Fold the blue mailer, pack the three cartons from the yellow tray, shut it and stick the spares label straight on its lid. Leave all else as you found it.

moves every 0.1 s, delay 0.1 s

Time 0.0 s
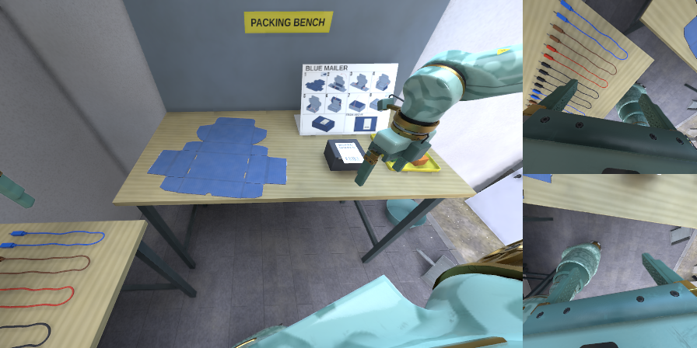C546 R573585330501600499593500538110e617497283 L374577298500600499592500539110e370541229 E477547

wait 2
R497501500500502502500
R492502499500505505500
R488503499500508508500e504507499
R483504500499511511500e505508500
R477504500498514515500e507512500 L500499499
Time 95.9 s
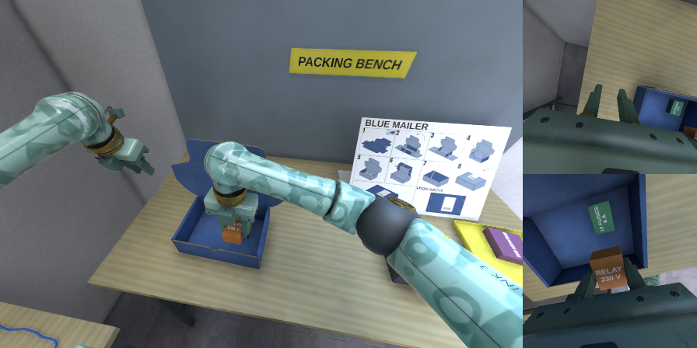C542 R484611315499600493598500479045e551566293 L418590352506594534599500484028e374558276 E509543

R501520502
R503539504
R502547503
R501544501
R500532499
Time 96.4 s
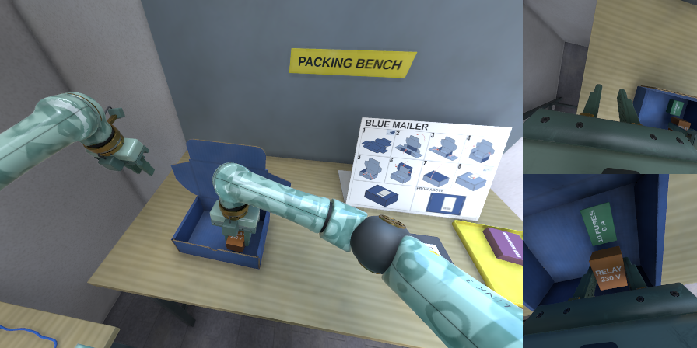C542 R485627317499600493598500479045e551574289 L418590352506594534599500484028e374557276 E509543

R500517499
R501507500
R501502500500500500509
hold
hold
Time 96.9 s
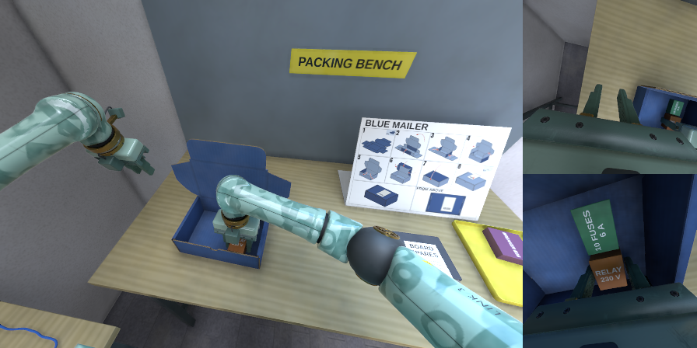C542 R485634317499600493598500479051e550579287 L418590352506594534599500484028e374558276 E509543

R500500499
hold
hold
hold
R500480500
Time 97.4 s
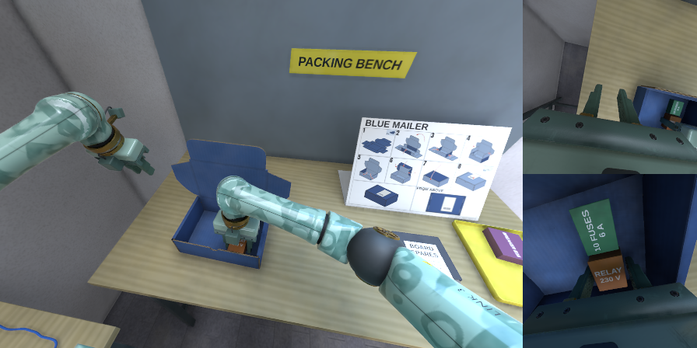C542 R485634316499600493598500479054e550579287 L418590352506594534599500484028e374558276 E509543

R500461500e504484509
R500453500
R503456499500500500540
R514465499501500500540
R529476499502501499540
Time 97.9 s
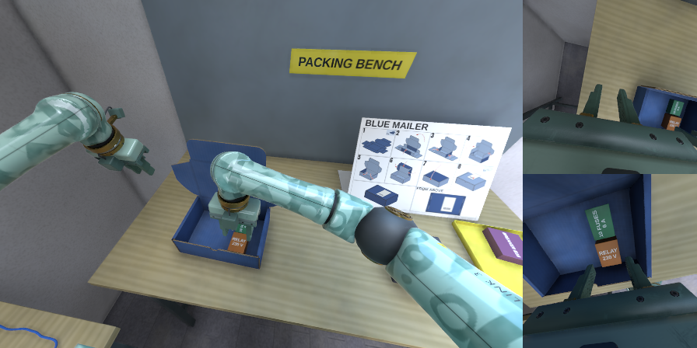C542 R486615317498600494598500479069e552570291 L418591352506594534599500484028e375558276 E509543

R543487499504501498510
R552494499505501498500e549500497
R555497499504502498500e551503492
R556498499504502498500e551501489
R556498499505502498500e550499486
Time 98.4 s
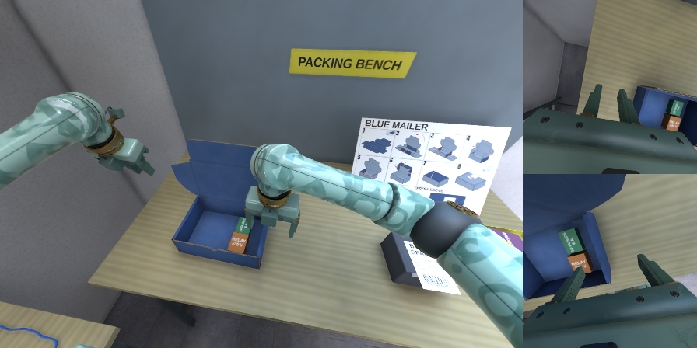C542 R507610316500600501597500477095e574567292 L418591352506594534599500484028e374558276 E509543

R556498499505501498500e549500482
R556498499504501498500e547500479
R557498499504502498500e545500475
R556498500505502498500e542500472
R556498500505502498500e540500469
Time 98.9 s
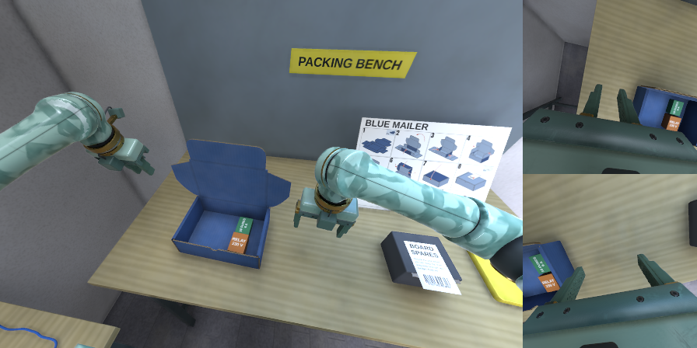C542 R537608316503600509597500474095e600567281 L418590352506594534599500484028e374558276 E509543

R556500500503501498500e536500467
R556500500e533499466
R556501501e529498467
R555502502499500500500e525498468
R554502503498500500500e521496470
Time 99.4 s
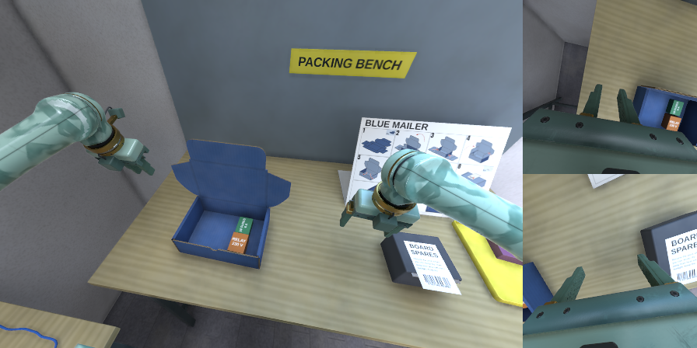C542 R569608316504599514596499473095e619567264 L418590352506594534599500484028e374557276 E509543

R555502502498499500500e518495472
R554502502
R554502502499500500500
R555502502499500500500
R554502502498500500500
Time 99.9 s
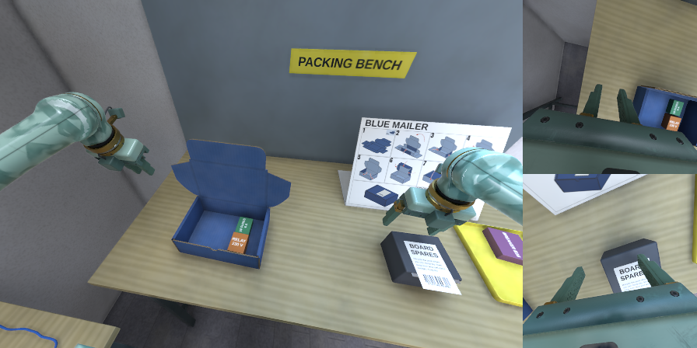C542 R598609318503599510597500474095e629564249 L418590352506594534599500484028e374558276 E509543

R554501502
R554502502499499499500
R553502501501500499500
R554502499504501498500
R554502498507502497500
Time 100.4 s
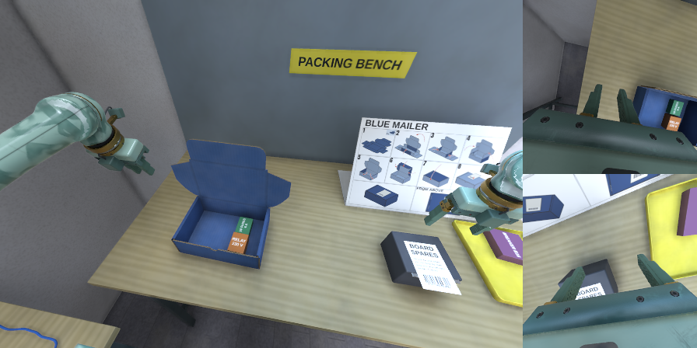C542 R625611319503600509597500474095e632561242 L418590352506594534599500484028e374558276 E509543

R555503497508503497500
R555503497509503497500
R555503497509503497500
R554503497509502497500
R553503497509502497500
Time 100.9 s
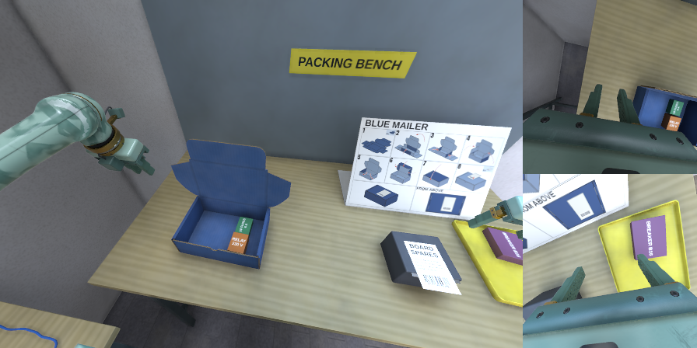C542 R657613317508597523595500470095e635559234 L418590352506594534599500484028e374558276 E509543

R554502497509503497500
R551502497508503497500
R531502498505502498500
R511501500
hold
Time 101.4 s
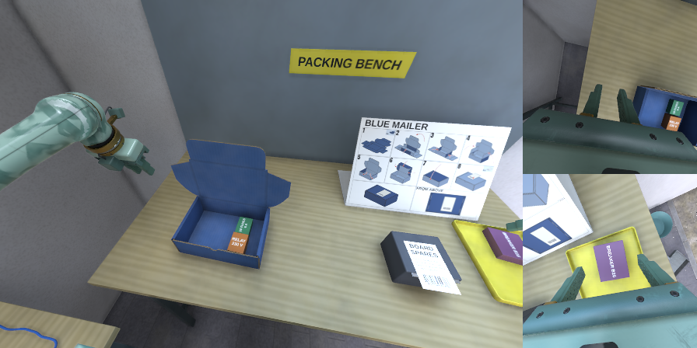C542 R680614315512593534594500467095e634560235 L418590352506594534599500484028e374558276 E509543

hold
hold
hold
R499517499501501500500
R499532499
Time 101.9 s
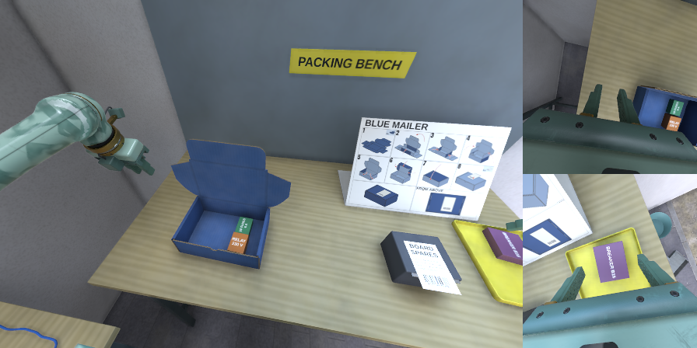C542 R680614316513593535594500466095e634560235 L418590352506594534599500484028e374558276 E509543

R499534499500501500500
R500527499
R499523500
R499521500
R500513499
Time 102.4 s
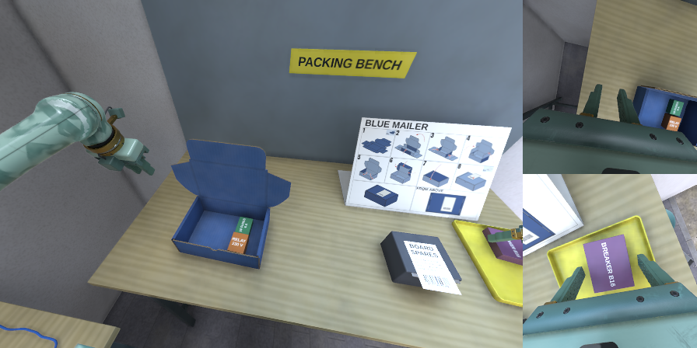C542 R680630315513593535594500465095e632566237 L418590352506594534599500484028e374558276 E509543

hold
R500499500
R499499500500500500497
hold
R500500500500500500497
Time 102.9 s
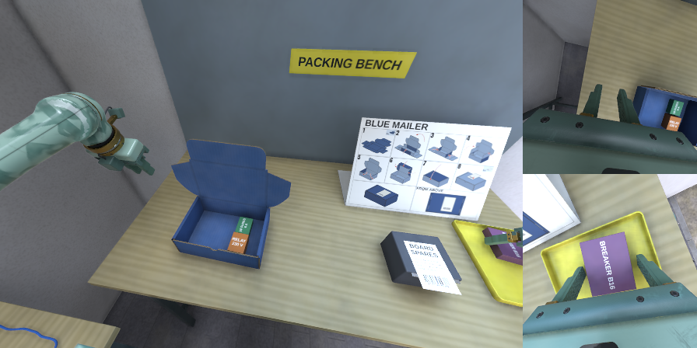C542 R680633315513593535594500465092e631568238 L418590352506594534599500484028e374558276 E509543

hold
R500499500500500500497
hold
R500499500500500500497
hold
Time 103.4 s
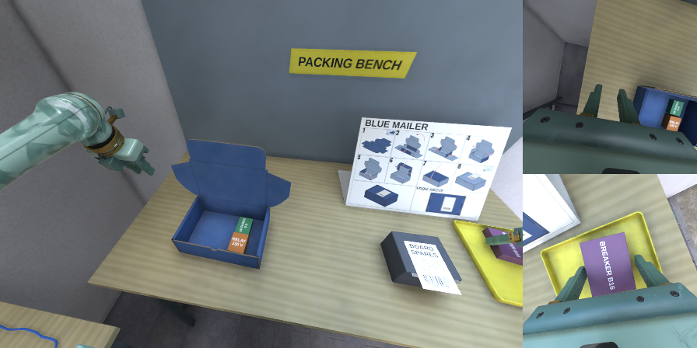C542 R680633315513593535594500465083e631568238 L418590352506594534599500484028e374558276 E509543

R500500499500500500497
hold
R500499500500500500497
R500499500
R499500500500500500497
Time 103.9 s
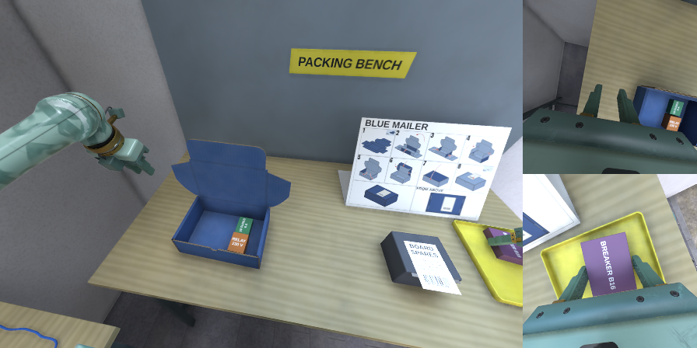C542 R680633315513593535594500465077e631568239 L418590352506594534599500484028e374558276 E509543

hold
R500500499500500500497
hold
hold
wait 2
R500481500
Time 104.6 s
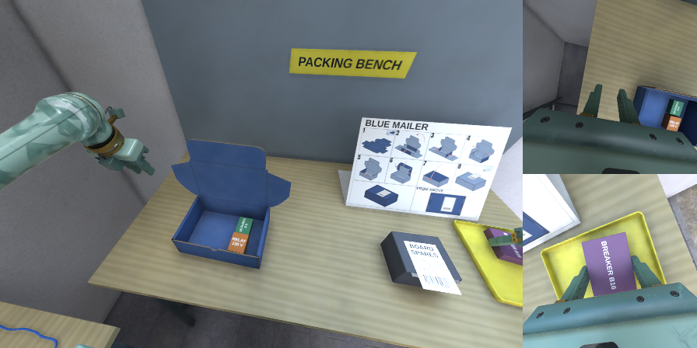C542 R680633315513593535594500465072e631568238 L418590352506594534599500484028e374558276 E509543

R499463500
R497455500
R492459502
R477471507501499500500
R462484513
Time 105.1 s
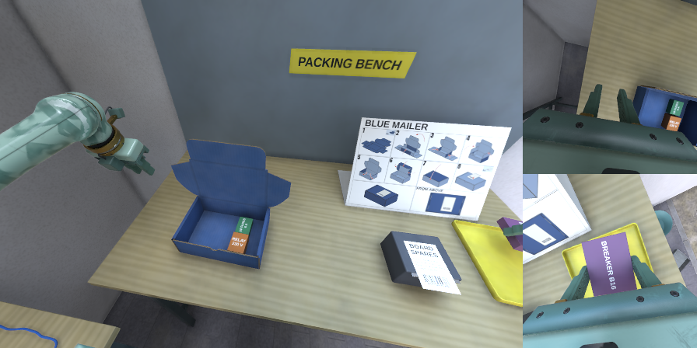C542 R679619316513593534594499465072e634561234 L418590352506594534599500484028e374558276 E509543

R453493515500499500500
R450495516
R448495516500499501500
R449495515500499501500
R449495513
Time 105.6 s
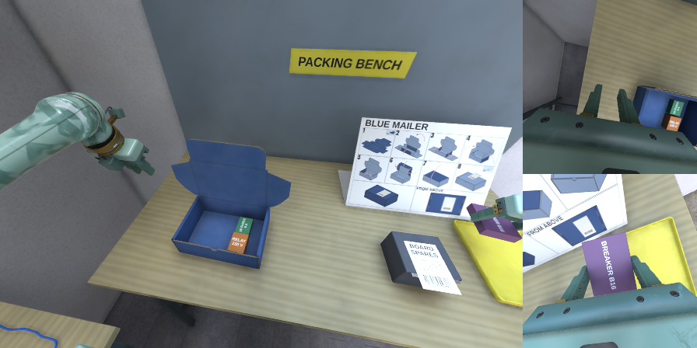C542 R654612324513593535594499466072e635561233 L418590352506594534599500484028e374558276 E509543

R448495511500498501500
R448495509
R448495507
R446495506500499500500
R447495505
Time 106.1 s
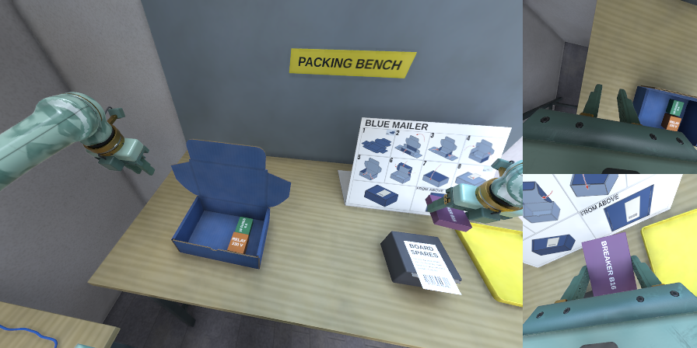C542 R626609329512593535595500468072e632564239 L418590352506594534599500484028e374558276 E509543

R447494506
R448495506500499501500
R448495505
R451495505500499500500
R469497503500499500500
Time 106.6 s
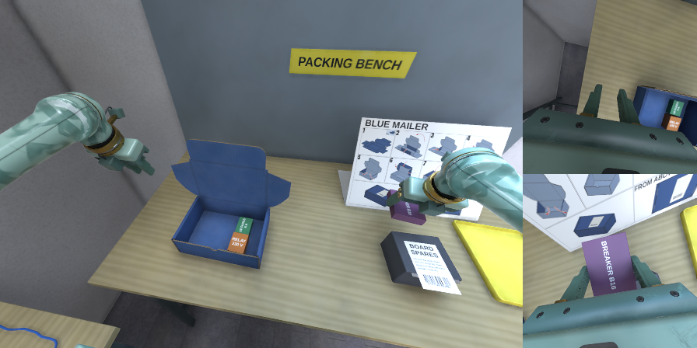C542 R598607333512593536595500469072e626569251 L418590352506594534599500484028e374558276 E509543

R489499501
R499499499
hold
hold
B494504504
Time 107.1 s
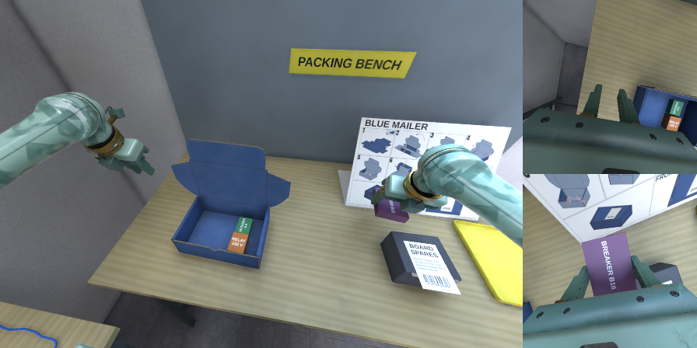C542 R590606333512593536595500470072e623570255 L418590352506594534599500484028e374558276 E509543

B483510511
B472515519
B465518523
B463520525
B466519522
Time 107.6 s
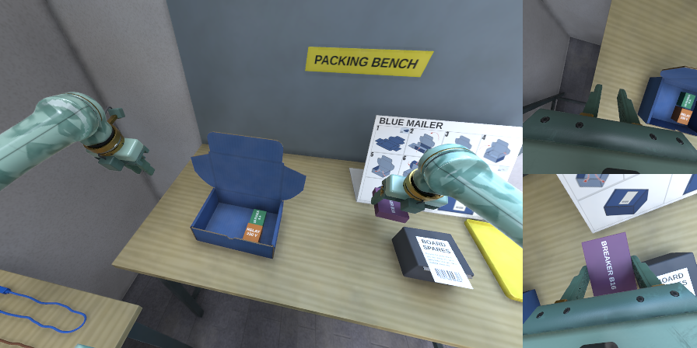C542 R590606333512593536595500470072e621570254 L418590352506594534599500484028e372557273 E509543

B474514517
B485508510
hold
hold
hold
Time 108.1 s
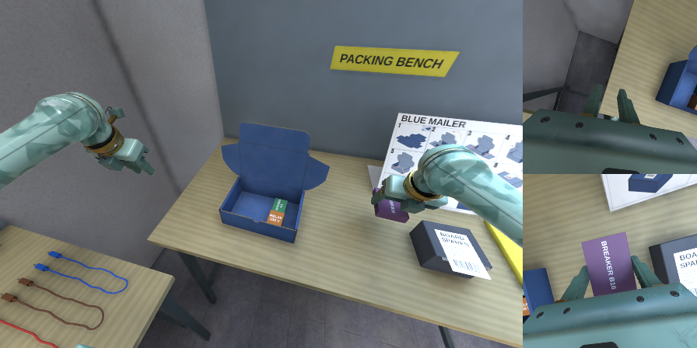C542 R590606334512593536595500470072e624570256 L418590352506594534599500484028e375558277 E509543

hold
hold
hold
hold
hold
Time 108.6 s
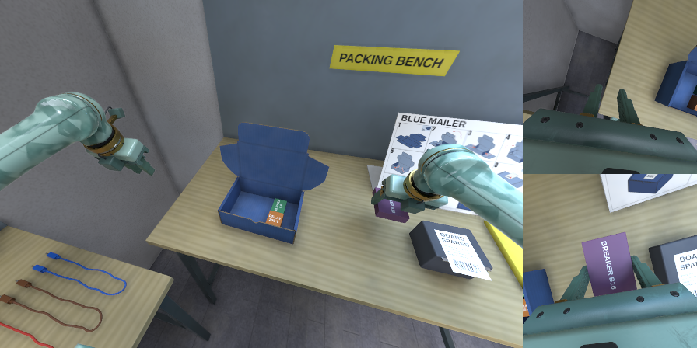C542 R590606334512593536595500470072e624570255 L418590352506594534599500484028e375558277 E509543

hold
R478498500
R457498502
R447498503
R447498503
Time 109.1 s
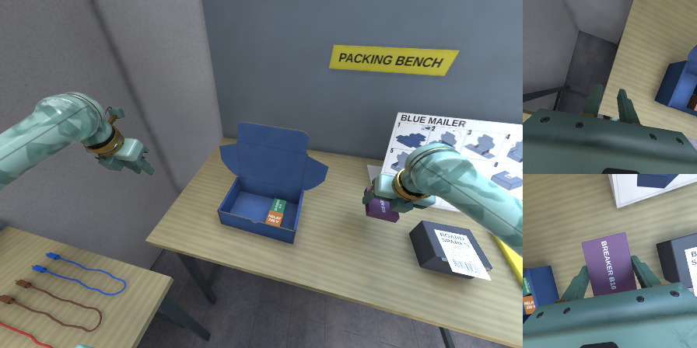C542 R581606334512593536595500470072e620571260 L418590352506594534599500484028e374558276 E509543

R448497503
R448498503500500501500
R447499505e465503529
R448500507e462503527
R449500508e460501525
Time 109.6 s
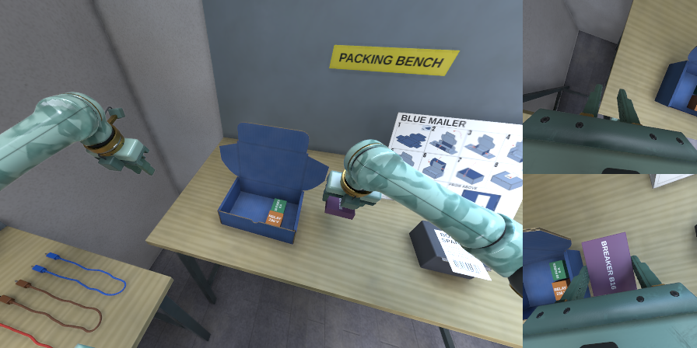C542 R553605336512593536595500469072e604572276 L418590352506594534599500484028e374558276 E509543

R449501508e459500523
R449501509e457499521
R449502510500500501500e455499518
R449502511e453498514
R450503511
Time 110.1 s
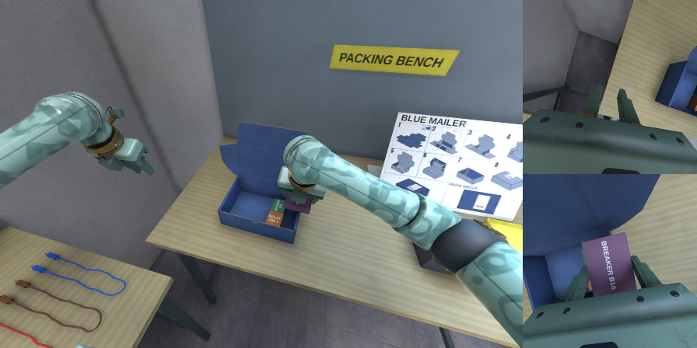C542 R526606341512593536595500469072e581572288 L418590352506594534599500484028e374557276 E509543

R450504511500499500500
R451506512
R450506513500500501500
R453505512
R471502507
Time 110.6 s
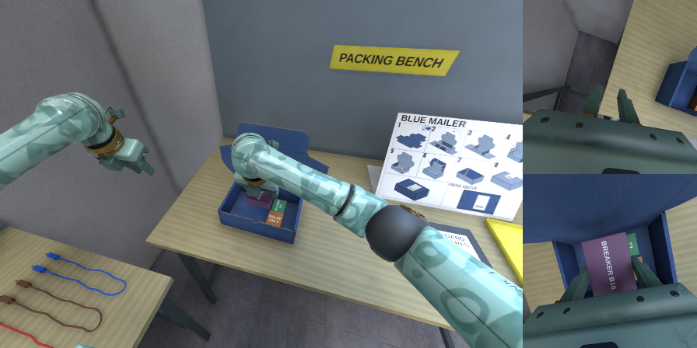C542 R499609348512593535595499469072e554569292 L418591352506594534599500484028e375558276 E509543

R490500503
hold
hold
hold
hold
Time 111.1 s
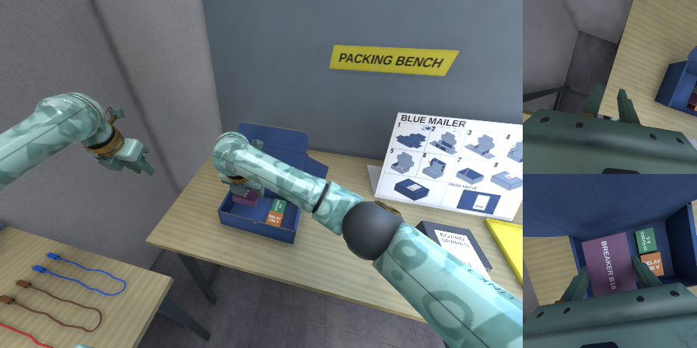C542 R492610350511593536595500469072e546567292 L418591352506594534599500484028e374558276 E509543

R500520499
R500540499
R499547499
R499543500
R500531499
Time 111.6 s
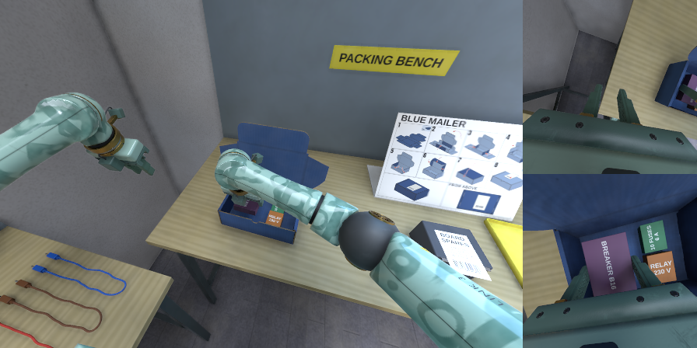C542 R491624350511593535595500469072e544572289 L418591352506594534599500484028e374558276 E509543

R501517499
R501507499
R500502499500500500509
hold
hold
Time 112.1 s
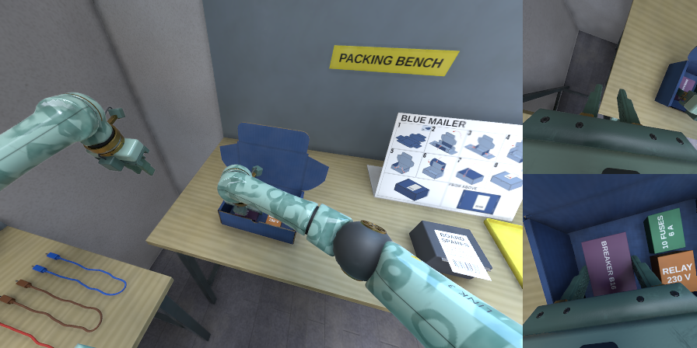C542 R491632350512593536595500469075e543575287 L418591352506594534599500484028e374558276 E509543

hold
hold
hold
R500481500 L514494511500507500515
R500462500e508488508 L529488522500515500500
R501455500e507484510 L536485526500518500500
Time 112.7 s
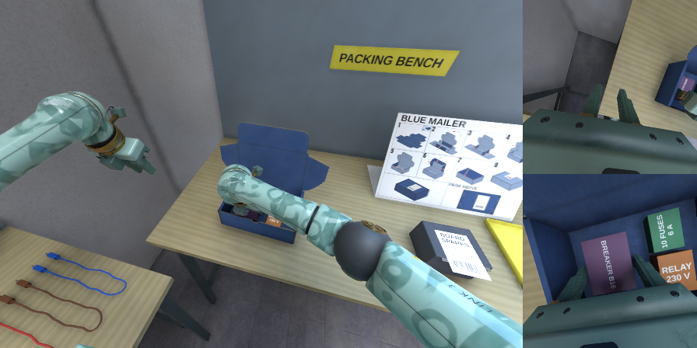C542 R491630350511593536595500469081e544575288 L420590354507594534598500480040e377559279 E509543

R504456500500499500463 L535486526500518500500
R513461497501495500500 L534485526501518500500
R524470494502490501500 L534486525501517500500
R534476492503486502500 L535486524500517500500
R541479490504483502500 L533486523500517500500
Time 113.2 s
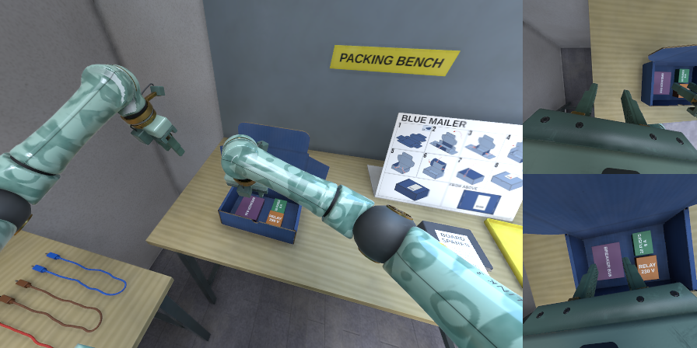C542 R495610349509592537597501474044e554570292 L436583367517594530588499452043e393562297 E509543

R542480489504482501500 L526486518501517500500
R541481488503482501500 L519487512501517500500
R540481488503483501500 L511488506501517500500
R542481488504482502500 L506489501501518500500
R541481489504482502500 L503489498501517500500
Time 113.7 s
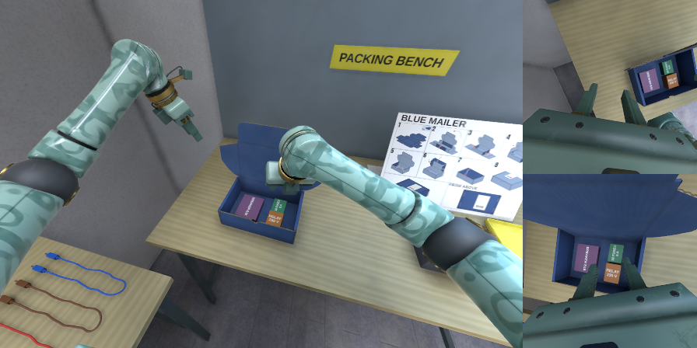C542 R517598343491589544599505509044e583572287 L451576377527594521565499424043e407557308 E509543

R540481490503482501500 L502489496500517500500
R536484494503482501500 L502489496500517500500
R533486498504482502500 L501490496500518500500
R528489503503483502500 L501490496500517500500e508493505
R525491506503483502500 L502491496500517500500
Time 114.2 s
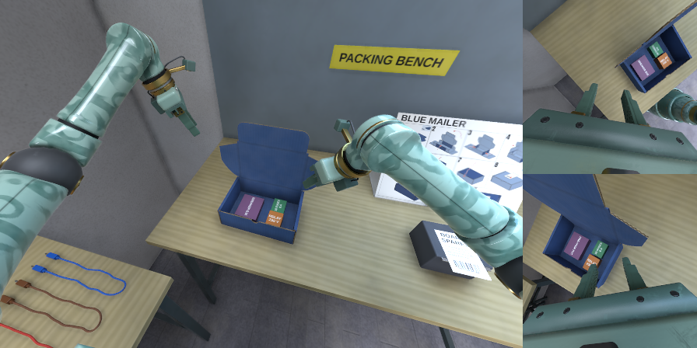C542 R536590339475586544592507539044e605572276 L452571376532594513540499408043e410553310 E509543

R520493508504482502500 L505494498500518500500
R516495508504482502500 L508499499500518500500
R511497509504482501500 L513505500500517500500
R508498509504483501500 L517511502500517500500e518496508
R506499509504483502500 L521516505500517500500
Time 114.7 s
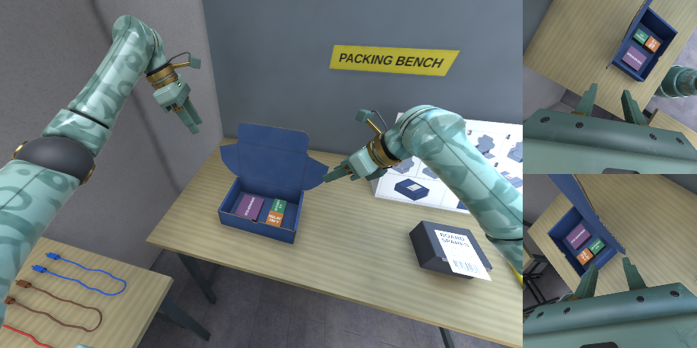C542 R547586344456582537572507569044e610572271 L456569375535594500505499400043e416550313 E509543

R506499509504482502500 L523519506500517500500
R506499509504482502500 L525522506500517500500
R506499509504483502500 L523521506500516500500
R506499508504483502500 L515513503500510500500
R505499507504484502500 L505503501501503500500
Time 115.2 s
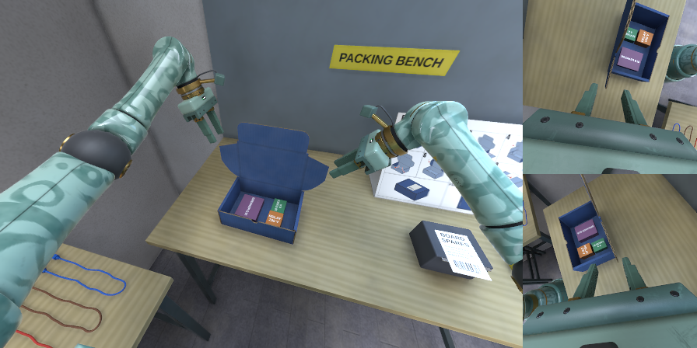C542 R551586349443578525545504589044e607572273 L468579378534593488473498404043e432549317 E509543

R502499504503489501500
hold
hold
hold
hold
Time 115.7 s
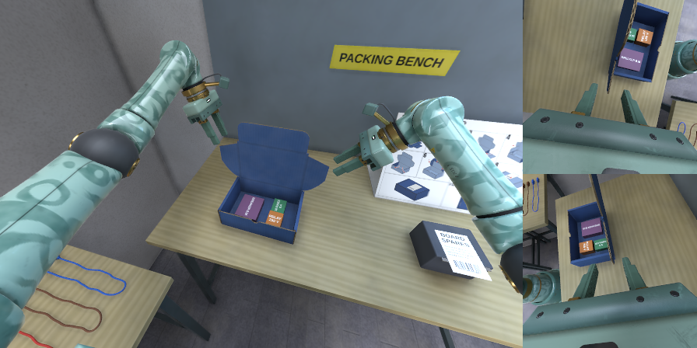C542 R552586351438576518530502595044e605571276 L469580378534593488470498405043e434549317 E509543

hold
hold
L500499498
hold
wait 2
R493508503500500499492 L504510498500500500492
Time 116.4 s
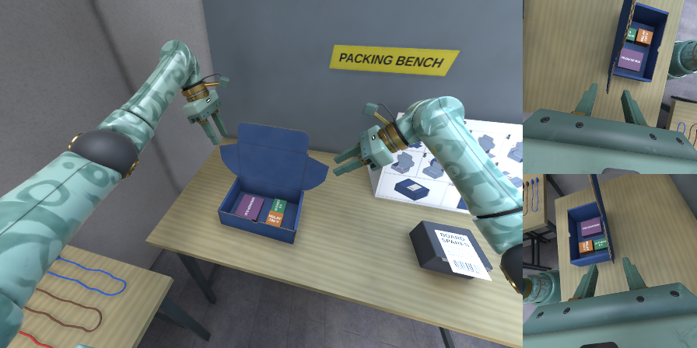C542 R552586351438576518530502595044e605571276 L469580378534593488470499405043e433549317 E509543

R485518505 L508521496
R480523507 L510526495
R482521506 L509523495
R488512503 L506514496
L502504498
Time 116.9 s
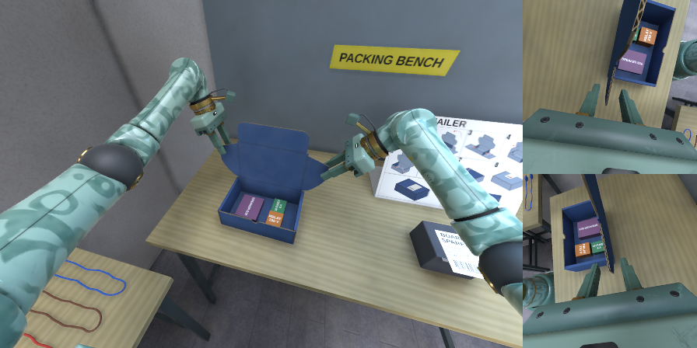C542 R545595353438577518530502595036e599575278 L473590376534593488470498405035e434556316 E509543

hold
R500499499500500500464 L500499500500500500464
hold
hold
hold
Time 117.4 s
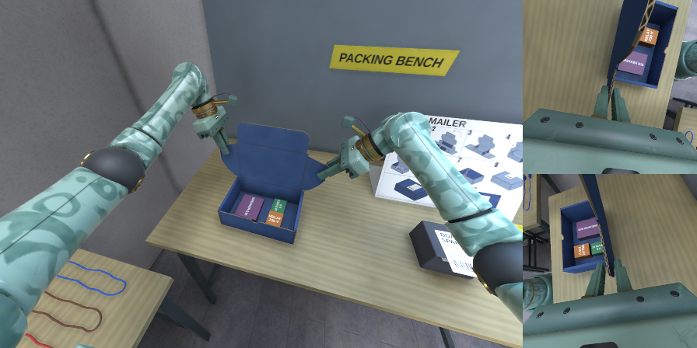C542 R544596354439577518530501595003e599575278 L473591376534593488470498405002e434557316 E509543

hold
hold
R500500499500502500500 L500499498500499500500
R499500496501508500500e503509492 L499500496501493500500
R498500492502514500500 L498500492503486499500
R496500490503517499500 L497500490504483499500
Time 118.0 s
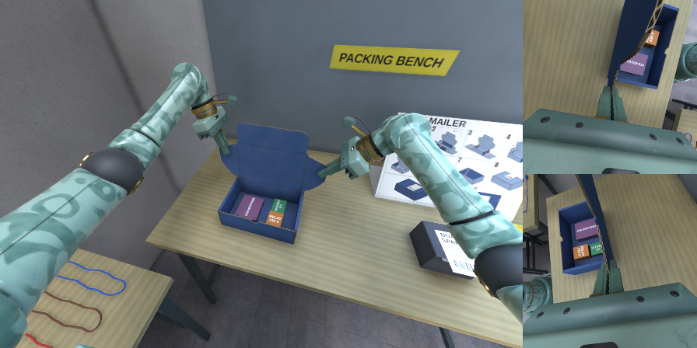C542 R544596353440577522535501594002e599577276 L473591375534593490474499403002e432559315 E509543

R496500490503518499500 L497500489504482498500
R495501490503518500500 L498500490504482498500
R495501491503518500500 L499501490504482498500
R495501491503518500500 L499501490503482497500
R494502491503518500500 L499501490503482497500
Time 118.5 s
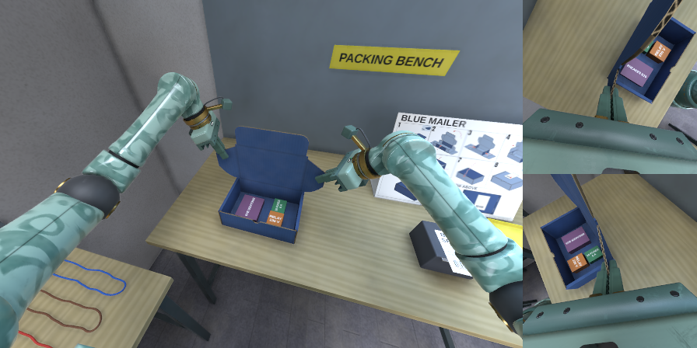C542 R541596349452574546563493577002e604584267 L472592370537592508507506400002e418569308 E509543

R494502492503518500500e493514492 L500501490504482496500e486516487
R494503492503518501500 L500501491504482496500e488515487
R494503493503517501500 L501501491503482496500e490513488
R493503493503517501500 L501502491503482495500
R493504494503517501500 L501502491503483495500
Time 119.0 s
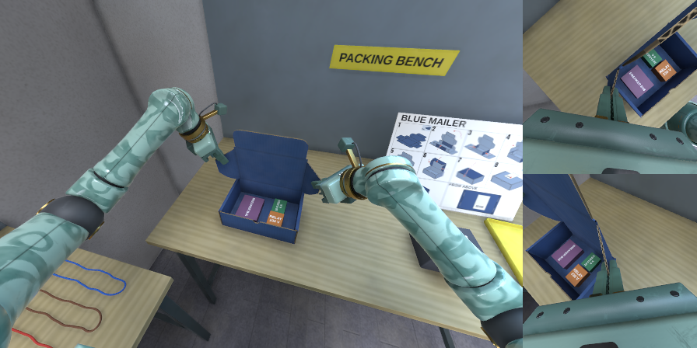C542 R538596344470569566585489551002e600592262 L473592365536589527540511409002e411576302 E509543

R493504494503517502500 L501502492503483495500
R493504495503518502500 L502502492503483495500
R493505496503518502500 L503502492503483494500
R493505496502517503500 L503502493503483494500
R493505496502517503500 L504502493502483494500
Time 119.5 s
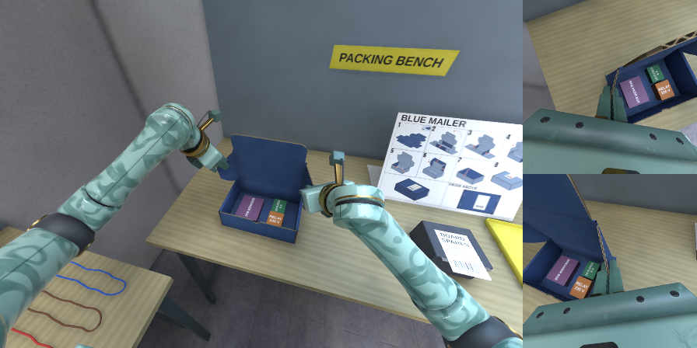C542 R534598342491561579597489520002e588600260 L473594361532584543568512427002e407581296 E509543

R493506497502518503500 L504502493502483493500
R493506498503517503500 L504503493503483493500
R493506498503517504500 L504502494502483493500
R493506498502517504500e470506497 L505502494502483493500e509513494
R493506499502517505500 L505502495502483493500e511514494
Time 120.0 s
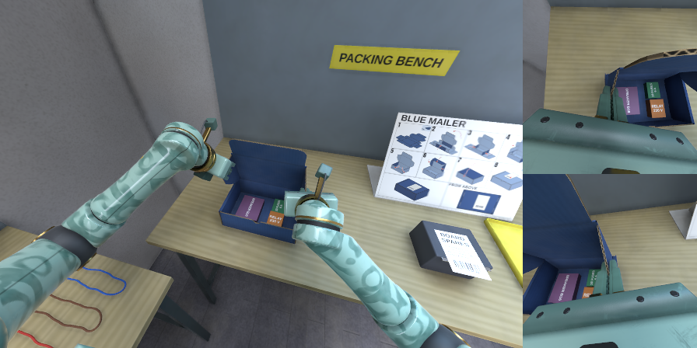C542 R530599340514553584599495487002e572607257 L476595357524579557588506454002e409586293 E509543

R494507499504516504500 L504503494503484492500
R495510496508511501500 L502507493507490492500
R496513493512506498500 L499510490512494492500
R497515492513504497500 L498512488515497493500
R497516493514503496500 L497513488515498493500
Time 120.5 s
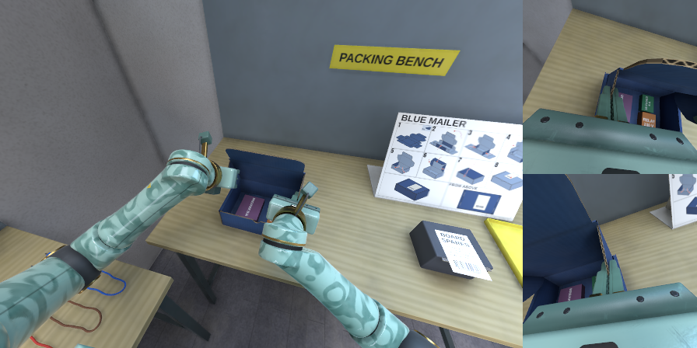C542 R527601339531541586594503465002e565609254 L477597354519570569597498475002e410595285 E509543

R498517494514502495500e511501495 L496514490516499493500
R499516494513501495500 L497514491515500494500
R500511497507501497500 L499508494508501497500
L500503497
L500501499499501499500
